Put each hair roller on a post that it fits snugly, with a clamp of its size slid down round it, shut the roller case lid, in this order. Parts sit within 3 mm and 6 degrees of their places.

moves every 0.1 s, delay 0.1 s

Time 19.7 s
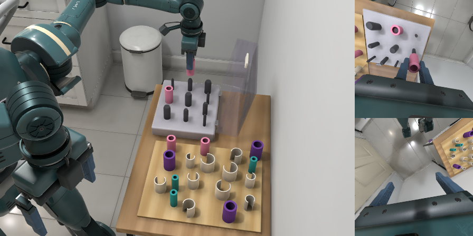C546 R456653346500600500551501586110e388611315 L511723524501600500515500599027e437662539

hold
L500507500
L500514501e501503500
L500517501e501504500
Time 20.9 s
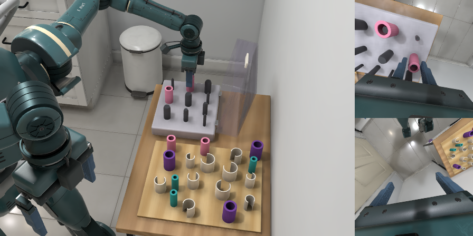C546 R456653346500600500551501586110e388611315 L511742525500600499515501599036e440663538

hold
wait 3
L501497500
L500493500
L500485500
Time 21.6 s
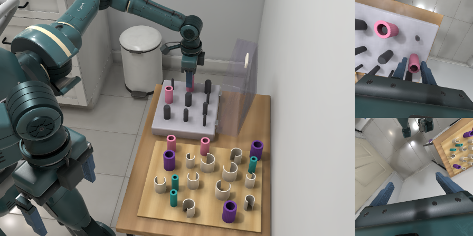C546 R456653346499600500551501586110e388611315 L511741525500600499515501599036e440663538

L499479497
L497480488
L495485478e496501501
L492493467e500503500
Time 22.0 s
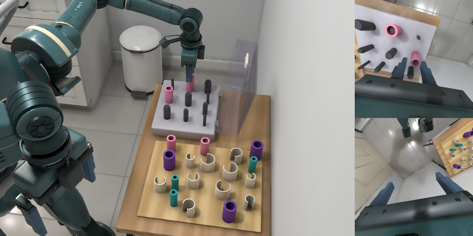C546 R456653346499600500551501586110e388611315 L510733521500600499515501599036e438663538

L490501457501500500504e505502499
L489505453e509501498
L488506452
L488507451
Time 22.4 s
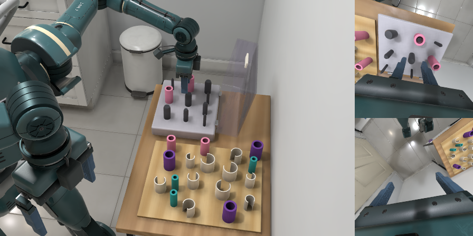C546 R456653346499600500551501586110e388611315 L506733502500600500515500599040e441664538

L489507451
L488506452
L488506452
L489507454
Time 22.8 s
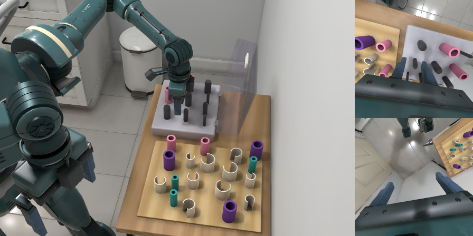C546 R456653346500600500551501586110e388611315 L499736478500600500515500599040e452664534

L490508458
L492508468
L495508478
L497506488
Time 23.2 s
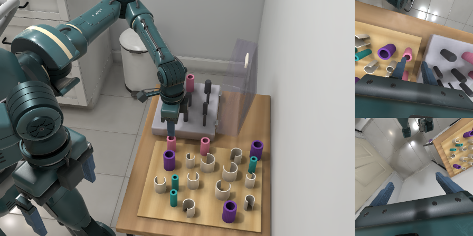C546 R456653346499600500551501586110e388611315 L496739465500600500515500599040e462667529

L499504495
hold
hold
hold
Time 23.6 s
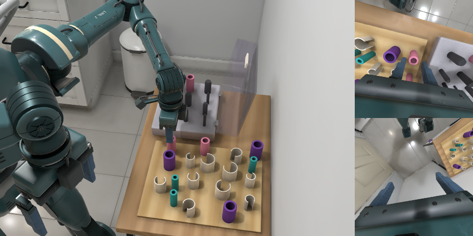C546 R456653346500600500551501586110e388611315 L495741462500600500515500599040e463667528

L500508500
L500516499
L500520499
L500519499500500500480
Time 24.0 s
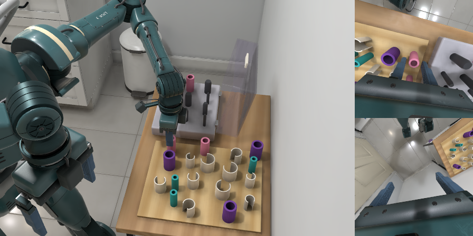C546 R456653346499600500551501586110e388611315 L495746462500600500515500599040e465668527

L500513500
L500506500
L500502500
hold
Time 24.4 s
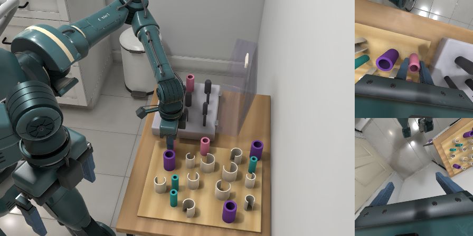C546 R456653346500600500551501586110e388611315 L495750462500600500515500599027e466668526

hold
hold
L500502500500500500490
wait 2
L500499500
L500494501
L502482502
L504470505
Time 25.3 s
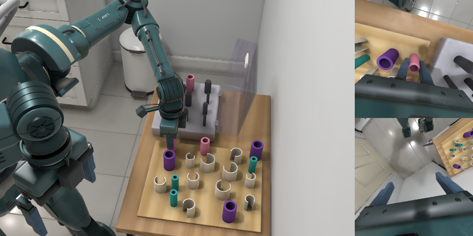C546 R456653346499600500551501586110e388611315 L496746462500600500515500599027e465668527

L509463511
L514461518
L520464525
L525471531
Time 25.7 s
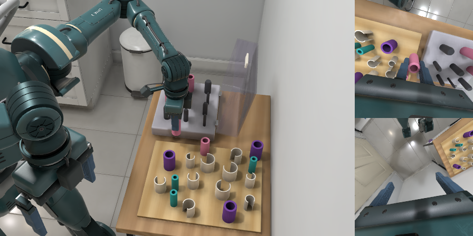C546 R456653346500600500551501586110e388611315 L502730470500600500515500599027e458665531

Re500500499 L529479535e491502505
L531485537
L531489537
L527493535
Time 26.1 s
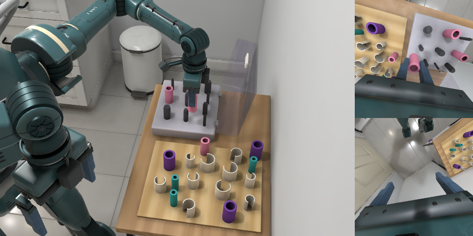C546 R456653346500600500551501586110e388611315 L515723486500600499515501599027e456665532

L522497527
L516501519
L509503510
L504503504
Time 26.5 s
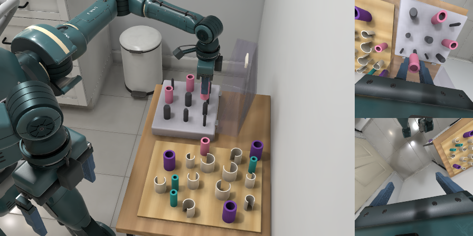C546 R456653346500600500551501586110e388611315 L523722495500600500515500599027e457665532

L501502501
L500502500
hold
hold
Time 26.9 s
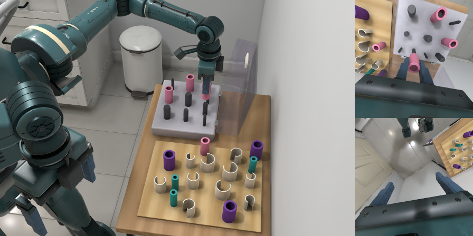C546 R456653346499600500551501586110e388611315 L523723495500600500515500599027e457665532

hold
L500508500
L500516501499500500500
L501519501
L500518500
